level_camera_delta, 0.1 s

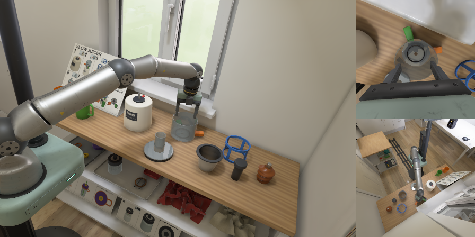R 127 618 996, 0 100 0, 100 0 -1, 78. Camera 749, 8 54 84, 99 -14 0

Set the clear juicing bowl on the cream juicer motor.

R501521500500500500500
